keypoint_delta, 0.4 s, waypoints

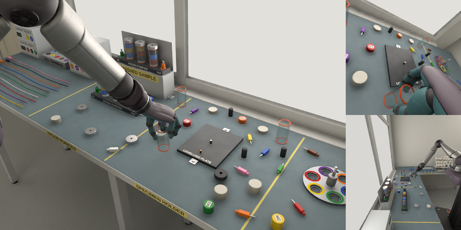R -51 578 771, 0 100 0, 96 0 27, 32, tips 15 22 124, 24 69 125, 6 69 125, -10 40 61, -21 39 55. Base. Camera 665, -2 55 84, 100 4 0

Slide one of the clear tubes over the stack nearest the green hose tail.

R440460588515499499484499502t500508499i500497499m500496499r500501497l500502497 B500500500
